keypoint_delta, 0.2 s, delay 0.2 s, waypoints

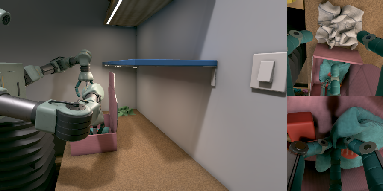R -236 349 839, -8 94 32, -26 -33 91, 2, tips 0 -11 145, 8 4 143, -6 5 143. L -365 196 1137, 0 100 0, 53 0 85, 81, tips 0 48 147, 42 -25 147, -41 -24 146. Base. Camera 385, 0 17 99, 100 -1 0

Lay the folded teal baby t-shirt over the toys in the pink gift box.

R500501500499497504501500496t500505498i495498498m503497498 L500500501498501495502499504t500500500i500499500m500500500 B500500500
